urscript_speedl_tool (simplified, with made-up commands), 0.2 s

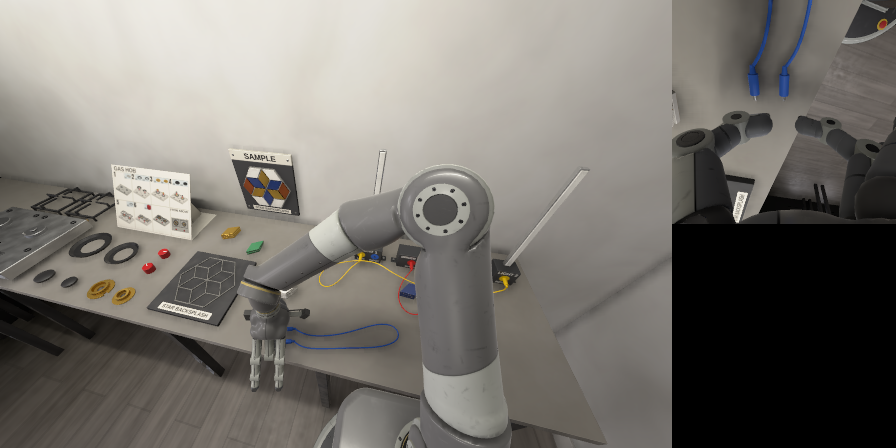R -181 704 278, -7 100 0, 3 0 -100, 24, tips 0 -25 158, 30 125 157, 0 23 160, -30 124 157. Base. Camera 752, 0 67 75, 100 0 0

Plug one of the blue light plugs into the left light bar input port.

speedl(in_tool([0.004, 0.004, 0.065, -0.01, 0.00, -0.09]), a=5)
rq_move(214)
set_thumb([0.000, 0.000, 0.000])
set_index([0.000, 0.000, 0.000])
set_middle([0.000, 0.000, 0.000])
set_ring([0.000, 0.000, 0.000])
set_base([0.000, 0.000, 0.00])
